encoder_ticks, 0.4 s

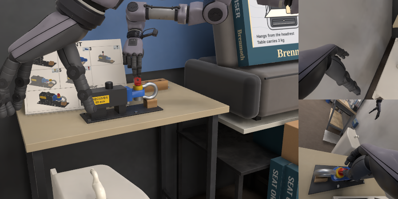R joints 10 26 84 63 -95 -91, 416 -350 153, 1 0 -100, -3 100 0, 14, tips 15 33 124, 22 63 125, 5 62 125, -11 40 66, -27 37 59. L joints -13 48 114 34 -59 21, 444 450 278, 0 0 -100, -100 0 0, 96, tips 15 12 123, 26 -105 124, 5 -106 125, -16 -106 122, -40 -102 103. Torso joints 718. Base. Camera 256 891 421, 9 -95 -29, -100 -9 -2
2157,2348,3001,2766,965,1008,14,15,33,124,22,63,125,5,62,125,-11,40,66,-27,37,59,1905,2596,3346,2438,1379,2285,96,15,12,123,26,-105,124,5,-106,125,-16,-106,122,-40,-102,103,718,0,0,2048

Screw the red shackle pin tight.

2180,2337,2977,2751,923,965,13,15,32,124,22,62,125,5,61,126,-11,40,65,-27,37,59,1905,2597,3346,2440,1380,2285,96,15,12,123,26,-105,124,5,-106,125,-16,-106,122,-40,-102,103,718,0,0,2048
